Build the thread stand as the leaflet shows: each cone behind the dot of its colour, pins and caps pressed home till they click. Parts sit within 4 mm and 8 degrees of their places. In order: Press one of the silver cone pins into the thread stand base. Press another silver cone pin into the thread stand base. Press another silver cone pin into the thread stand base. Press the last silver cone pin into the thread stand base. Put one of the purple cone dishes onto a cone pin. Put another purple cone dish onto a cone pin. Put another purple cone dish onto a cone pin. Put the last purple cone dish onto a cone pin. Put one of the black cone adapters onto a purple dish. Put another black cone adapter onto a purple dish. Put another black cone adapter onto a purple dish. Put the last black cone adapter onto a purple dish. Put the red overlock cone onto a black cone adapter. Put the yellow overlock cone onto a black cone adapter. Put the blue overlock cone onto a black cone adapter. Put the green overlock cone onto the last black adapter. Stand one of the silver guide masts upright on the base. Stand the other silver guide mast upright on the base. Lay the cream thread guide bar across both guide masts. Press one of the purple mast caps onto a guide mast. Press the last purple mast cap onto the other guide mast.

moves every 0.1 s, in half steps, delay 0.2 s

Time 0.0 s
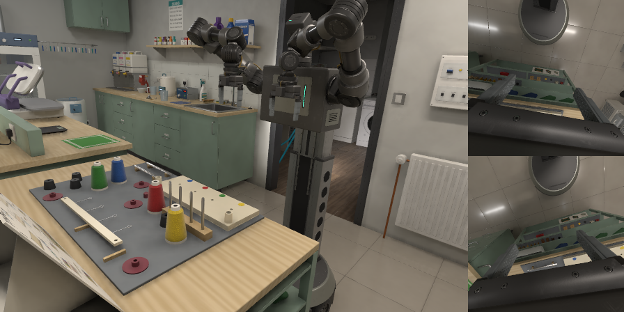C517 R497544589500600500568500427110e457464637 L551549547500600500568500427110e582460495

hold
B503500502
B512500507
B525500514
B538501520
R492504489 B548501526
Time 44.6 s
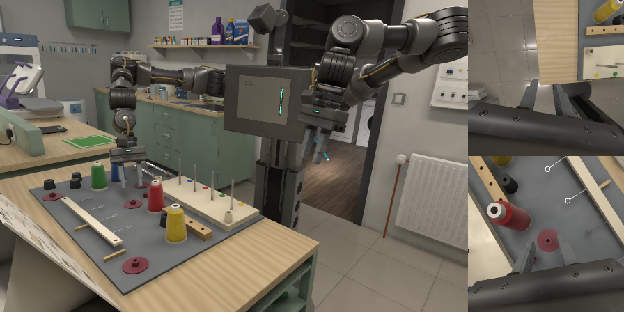C517 R420598474519591462410500455042e391511555 L548552422482598490451500587030e621477435

R502560501
R500552500
R499538502
R501524503
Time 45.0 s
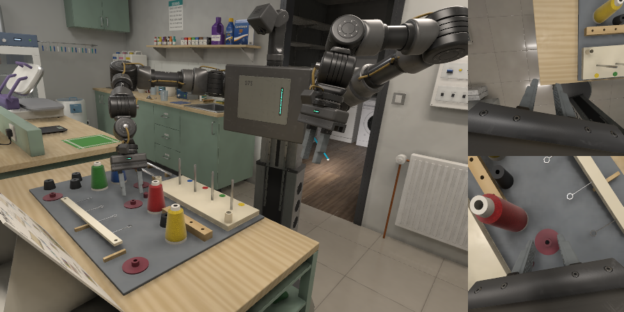C517 R421607474519591463410500455042e391517553 L548552422482598490451500587030e621477435

R502510501
hold
hold
R500500500500500500460
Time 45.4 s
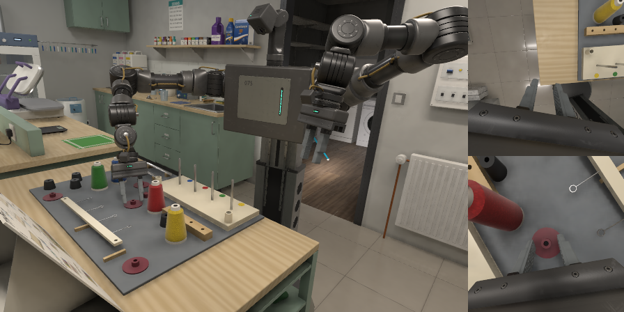C517 R421611474519591462410500456042e391520553 L548552422482598490451500587030e621477435

R500500500500500500460
R500500500500500500460
R500500500500500500468
hold
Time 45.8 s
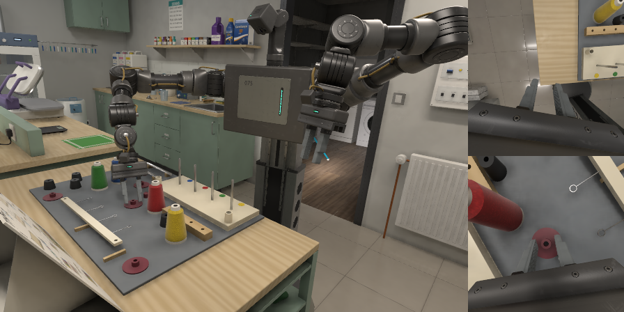C517 R420612474519591462410500456018e391520553 L548552422482598490451500587030e621477435

hold
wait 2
R504474505500496500500
R510446510500492500500
R525426526500482500500e495448525
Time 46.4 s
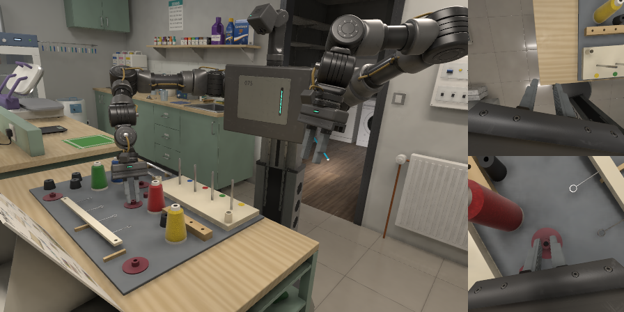C517 R421610474519591462411500455016e391519553 L548552422482598490451500587030e621477435

R538422542500470500500e495444529
R546428552500464500500
R548438553500462500500
R549448556501460498500
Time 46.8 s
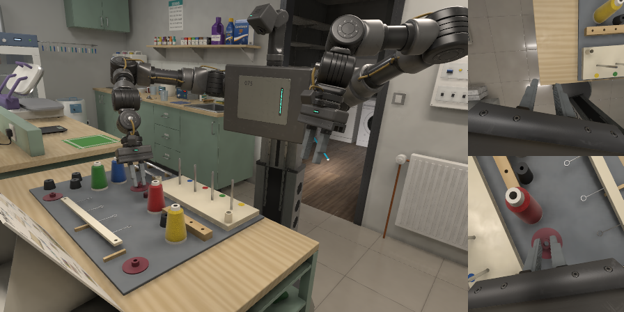C517 R427595481525591466420499440016e390508559 L548552422482598490451500587030e621476435

R549450556501460498500
R549454556503460499500
R548458553502462501500
R544462548500464500500e506468513
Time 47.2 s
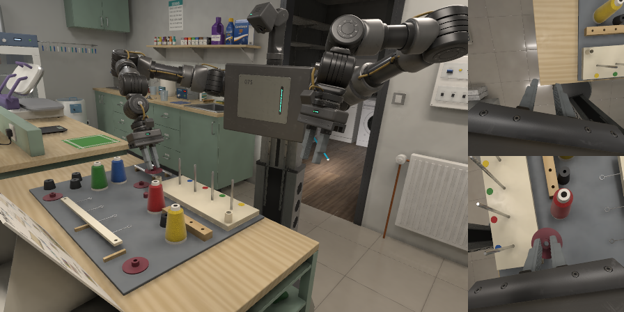C517 R437585493533591474440499420016e390502565 L548552422482598490451500587030e621477435

R538470542501470498500e505474512
R526480531501478498500
R517486519501486498500
hold
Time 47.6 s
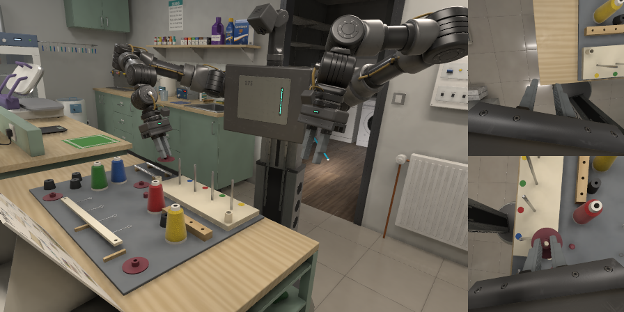C517 R445578501538591482458499409016e390497567 L548552422482598490451500587030e621477435

hold
hold
R515502513
R528502528
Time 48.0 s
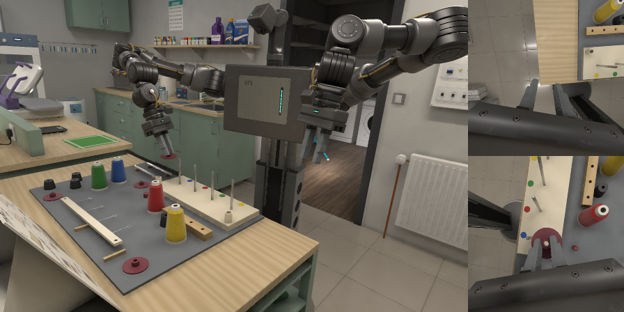C517 R446578502539590483460500408016e390497567 L548552422482598490451500587030e621477435

R534502533
R532502532
R526504524
R515508513
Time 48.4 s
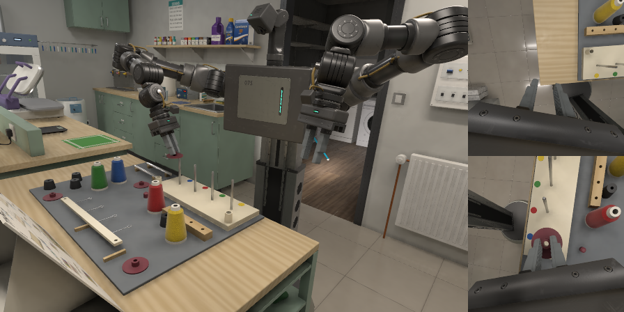C517 R452578508539591483460500408016e390498569 L548552422482598490451500587030e621477435

R507512504
R502516501
R500516500
R499520502
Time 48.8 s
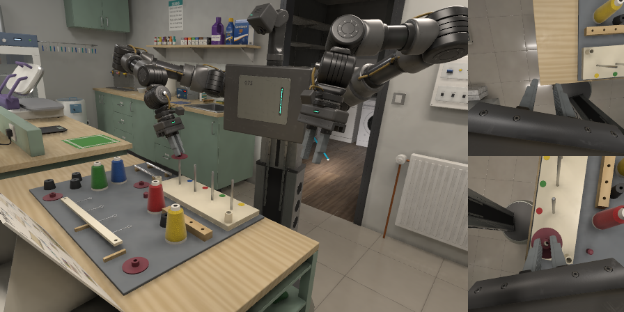C517 R454580510539591483460500408016e390499568 L548552422482598490451500587030e621477435

R500538500
R500560500e499532481
R500576500
R498582499
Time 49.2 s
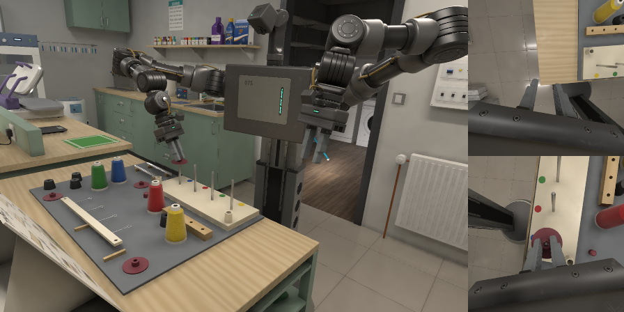C517 R454588510539590483460500408016e389504566 L548552422482598490451500587030e621477435

R500574500
R499564502499500502500
R499542502
R499526502
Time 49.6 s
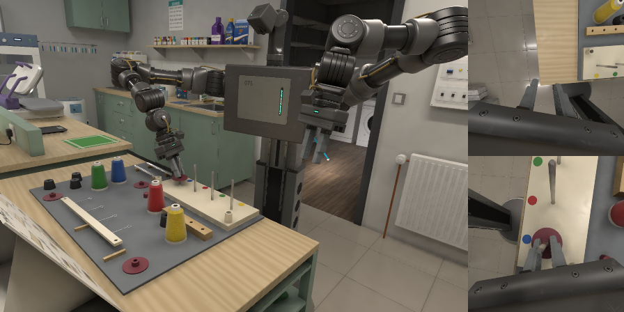C517 R454603509539591483460500408016e389514562 L548552422482598490451500587030e621477435

R500512500
hold
hold
hold
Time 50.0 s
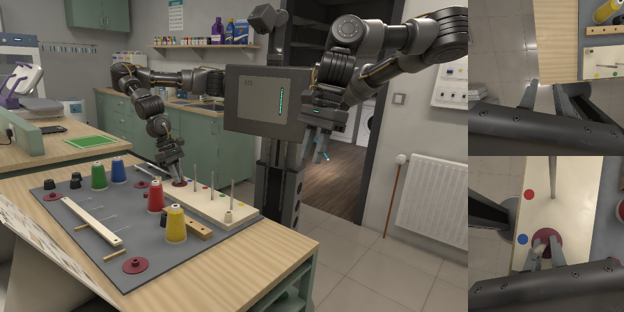C517 R454607510539591483460500408016e389516562 L548552422482598490451500587030e621477435

R502502501500500500515
R502502501500500500514
hold
R500500500
R500496500
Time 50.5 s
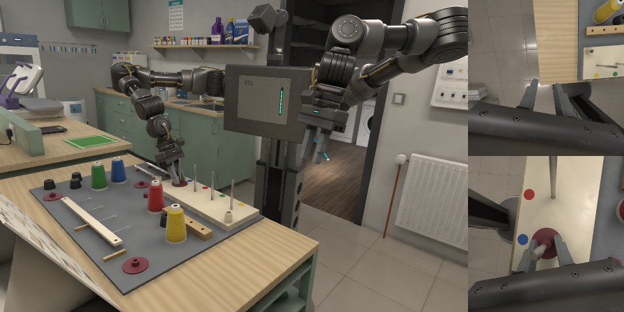C517 R454607510539591483460500408031e389517562 L548552422482598490451500587030e621477435

R500468500
R500434500
R500406500e504430516
R502392501
R500394500
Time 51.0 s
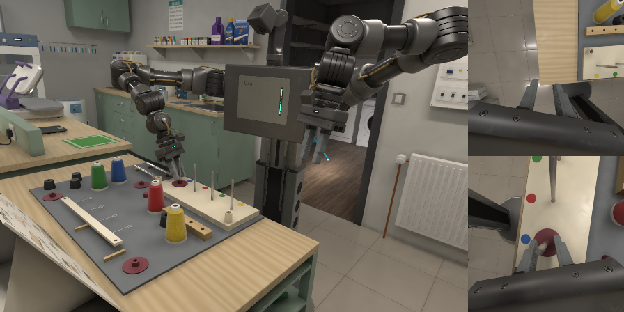C517 R454598510539591483460500408030e389509564 L548552422482598490451500587030e621477435

R497412501500504500512
R486442501501514498500
R476472502501526498500
R461496503500540500500
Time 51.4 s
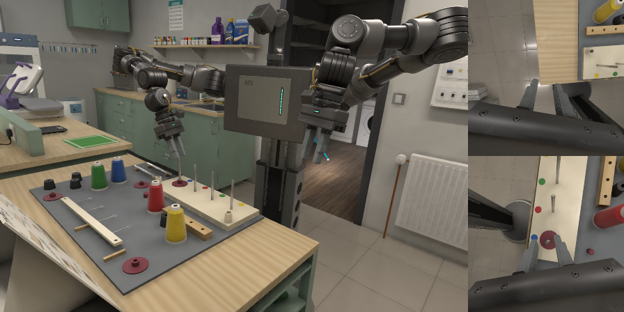C517 R453578510538591482458499409037e390498571 L548552422482598490451500587030e621477435

R451510504500552500500e495510550
R443522507500562500500e493518553
R440530505500564500500e494522547
R439536506500564500500
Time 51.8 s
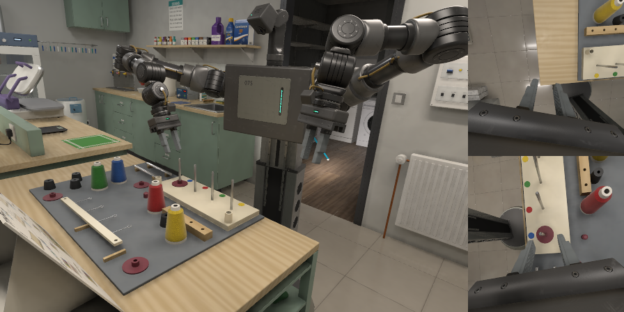C517 R445578510531591471433500426042e388500581 L548552422482598490451500587030e621477435

R439538506500564500500
R438540508500564500500
R437544510502564501500
R438544511501562503500
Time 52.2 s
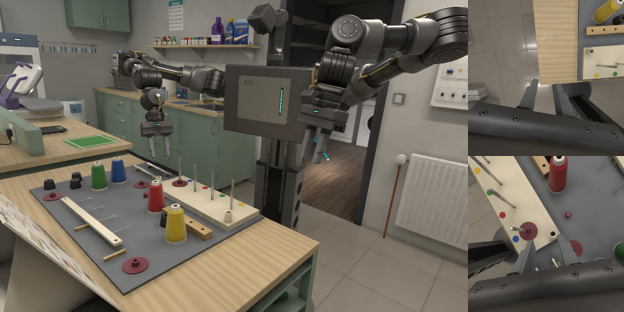C517 R432585512516590460407500464042e387506588 L548552422482598490451500587030e621477435

R441544510499562502500e498516499
R452536507499550502500
R462528506500538500500
R476518505500524500500
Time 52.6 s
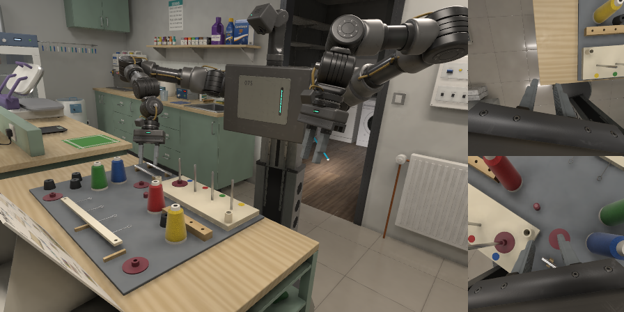C517 R420594514497591458400500507042e387509589 L548552422482598490451500587030e621477435

R486510504500514500500
R495504501499506502500
hold
hold
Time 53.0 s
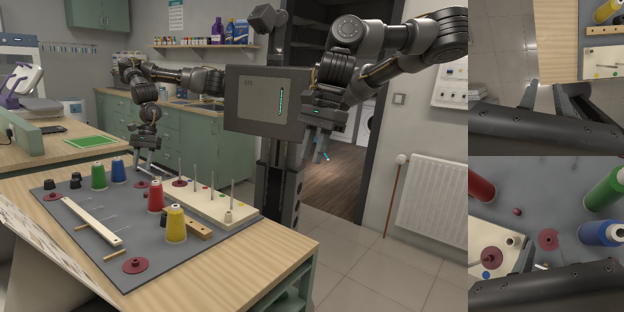C517 R415598515491591459403500523042e387511589 L548552422482598490451500587030e621477435

hold
R499524497
R500550496
R499562497
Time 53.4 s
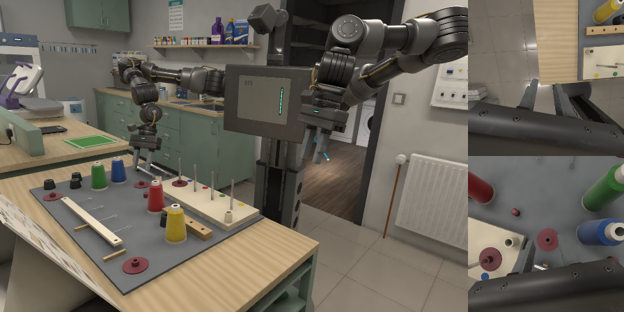C517 R415598515490590458403500523042e387512588 L548552422482598490451500587030e621477435

R499552497e499542497
R500536500500500500500e499534502
R501522503
R500510500
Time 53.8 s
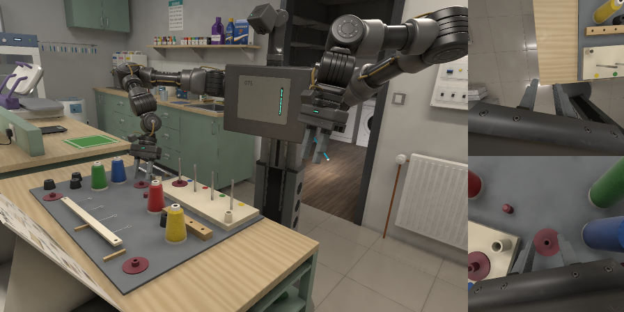C517 R415610514490591459403500523042e386520586 L548552422482598490451500587030e621477435

hold
hold
R502500501500500500460
R501500503500500500460
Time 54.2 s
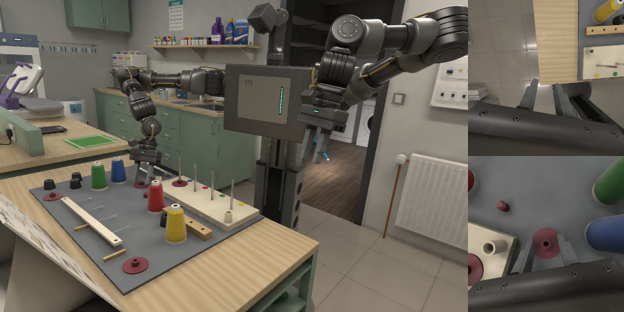C517 R415612514490590459403500523042e386521586 L548552422482598490451500587030e621477435

R501500503500500500460
R500500500
hold
hold
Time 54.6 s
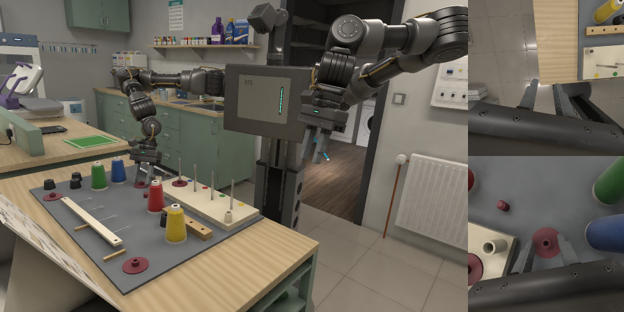C517 R415612514490590459403500523042e386521587 L548552422482598490451500587030e621477435

R500500500500500500466
hold
hold
hold
